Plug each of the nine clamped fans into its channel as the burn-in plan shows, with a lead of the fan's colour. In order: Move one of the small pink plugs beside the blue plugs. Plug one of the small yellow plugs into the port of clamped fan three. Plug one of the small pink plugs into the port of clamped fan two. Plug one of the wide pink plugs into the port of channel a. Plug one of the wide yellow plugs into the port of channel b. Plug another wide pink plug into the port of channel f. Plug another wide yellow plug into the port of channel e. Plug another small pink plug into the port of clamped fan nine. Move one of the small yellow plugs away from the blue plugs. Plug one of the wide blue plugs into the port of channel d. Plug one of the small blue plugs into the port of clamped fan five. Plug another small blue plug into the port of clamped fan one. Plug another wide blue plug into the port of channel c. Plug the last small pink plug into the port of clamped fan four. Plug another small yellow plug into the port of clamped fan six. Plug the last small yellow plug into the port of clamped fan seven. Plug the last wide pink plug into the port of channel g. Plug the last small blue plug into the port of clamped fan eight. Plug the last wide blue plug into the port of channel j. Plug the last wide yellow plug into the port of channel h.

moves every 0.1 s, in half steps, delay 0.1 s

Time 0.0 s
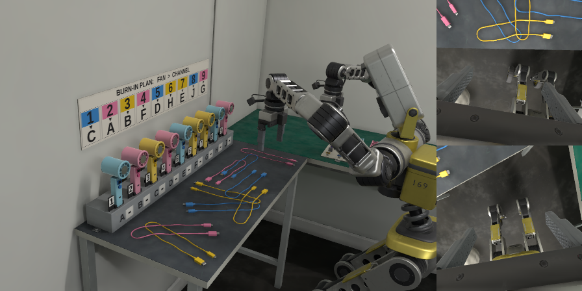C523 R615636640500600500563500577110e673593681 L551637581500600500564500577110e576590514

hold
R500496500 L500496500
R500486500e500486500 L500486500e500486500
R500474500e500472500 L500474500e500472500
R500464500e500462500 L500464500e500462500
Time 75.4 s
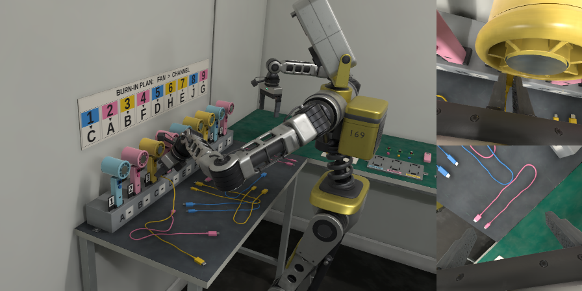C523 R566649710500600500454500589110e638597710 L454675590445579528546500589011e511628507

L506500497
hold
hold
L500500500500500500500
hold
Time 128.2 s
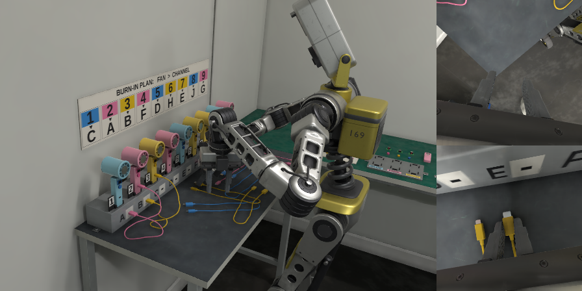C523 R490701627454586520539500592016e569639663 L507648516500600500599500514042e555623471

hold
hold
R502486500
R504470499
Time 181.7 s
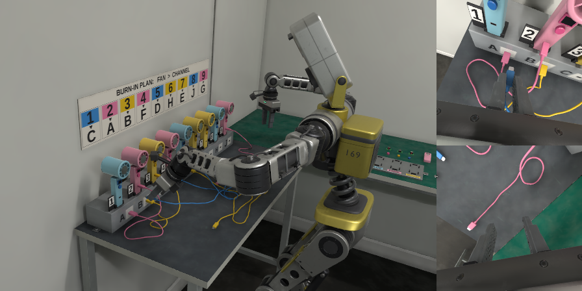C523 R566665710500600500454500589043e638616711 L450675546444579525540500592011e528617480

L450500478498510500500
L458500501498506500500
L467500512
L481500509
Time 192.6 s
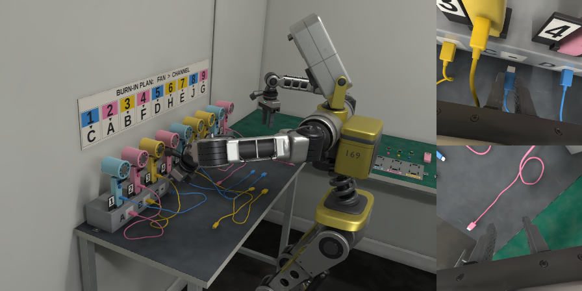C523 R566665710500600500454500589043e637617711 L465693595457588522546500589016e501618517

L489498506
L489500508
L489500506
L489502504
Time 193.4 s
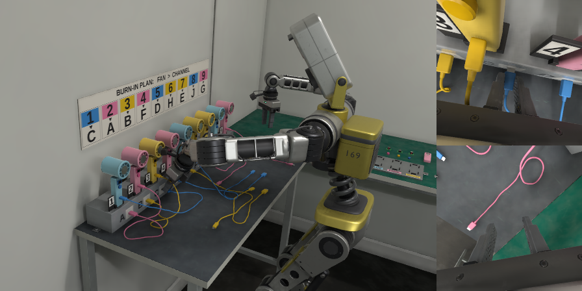C523 R566665710500600500454500589043e637617711 L461694597458588522546500589016e500618520

L483498509500500502500
L482498511
L480498512
hold
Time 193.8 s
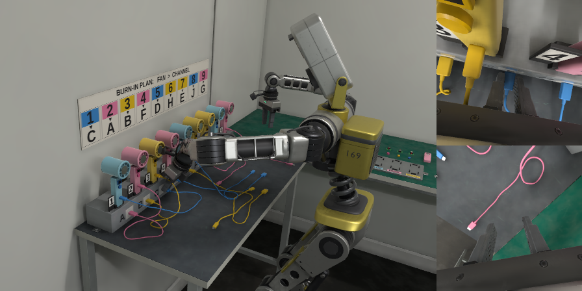C523 R566665710500600500454500589043e637617711 L459694598458589521546500589016e500618522

hold
L493498505
L498498502
L502500500
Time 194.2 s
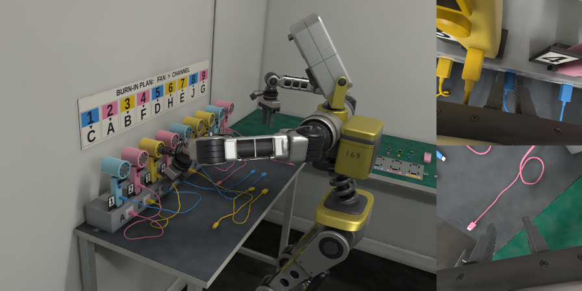C523 R566665710500600500454500589043e637617711 L459694597458588521546500589016e500618521

L504500499
hold
hold
L504500499500500500513
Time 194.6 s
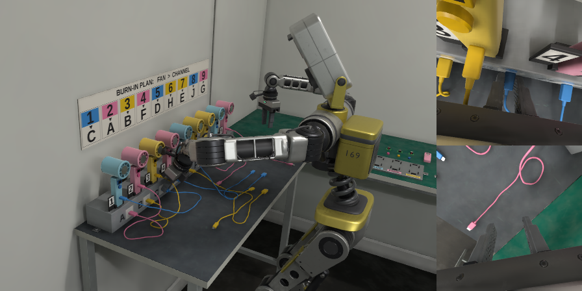C523 R566665710500600500454500589043e637617711 L459694597457587522546500589016e500619521

hold
hold
hold
L504492497
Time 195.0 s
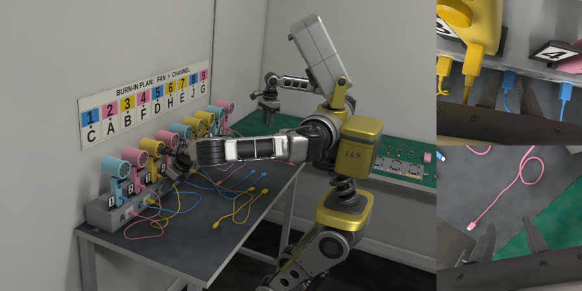C523 R566665710500600500454500589043e637617711 L460694597457587522546500589029e500619520

L511476494
L522462496500496500500
L535454502500488500500e502474498
L548454518500474500513
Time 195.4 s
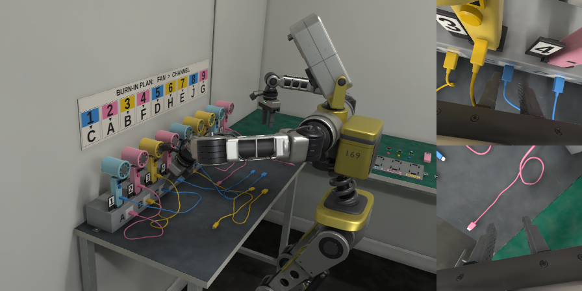C523 R566665710500600500454500589043e637617711 L463688597456587521543500590029e501617518

L561458538500460500500
L572464555500448500500
L582472565500438500500
L587484570500432500500e496498643
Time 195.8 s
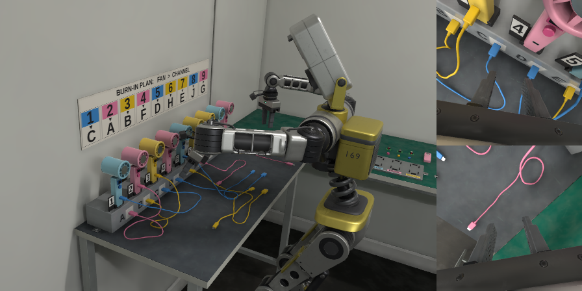C523 R566665710500600500454500589043e637618711 L480678608451587503505500600042e498613537

L589496572500430502500e512506650
L589512570500432502500e527524646
L589532568500434500500e541540635
L580540561500440500500
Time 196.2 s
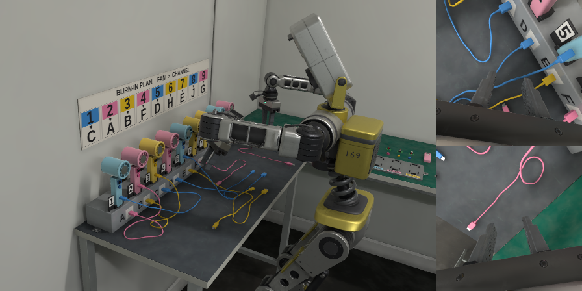C523 R566665710500600500454500589043e637617711 L497679621454587480460500592042e501615561

L565546550500450500500
L547542539502464500500
L533530525502476500500
L519516515500486500500
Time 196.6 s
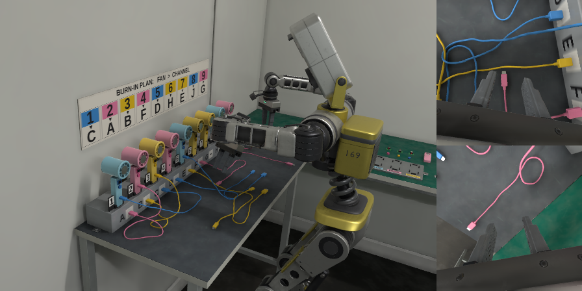C523 R566665710500600500454500589043e637617711 L511688631464586465431500573042e511625582

L507506507
hold
hold
hold
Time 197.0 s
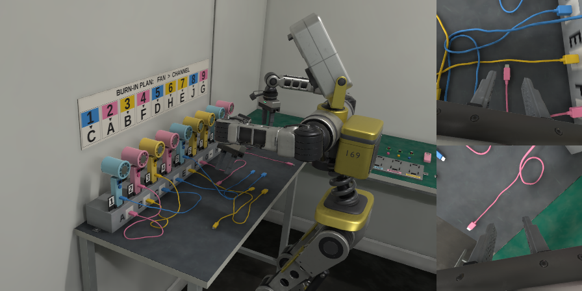C523 R566665710500600500454500589043e637617711 L512690633465586464428500570042e513627585

L498508498498496502480
L495518497495490507500
L495528493491484508500
L495532493491480508500
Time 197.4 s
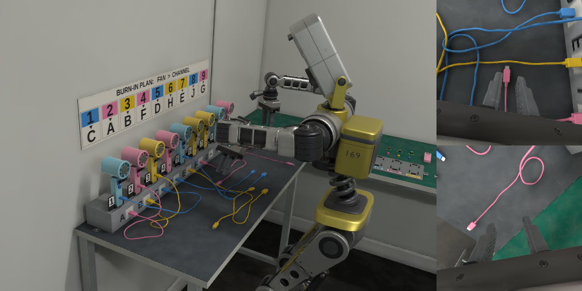C523 R566665710500600500454500589043e637617711 L512693632465584458423500564022e515629587

L495534493491482508500
L495530495493488505500
L497524496496494503500
L498520498500498502500
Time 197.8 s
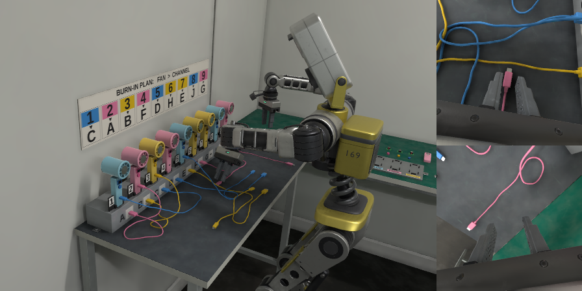C523 R566665710500600500454500589043e637617711 L511700631466580450417500556022e519634590

L498512498
L500504500
hold
L500504500500500500478
hold
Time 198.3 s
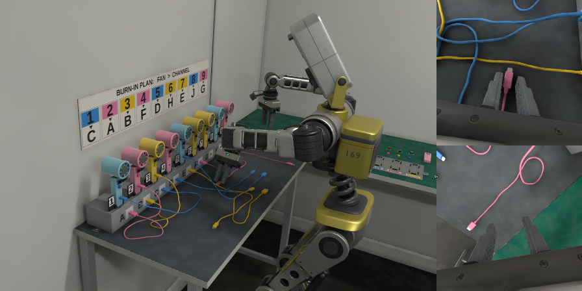C523 R566665710500600500454500589043e637617711 L510701630466580450417499556022e520635590

hold
hold
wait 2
L498486502e493482497
L498468502
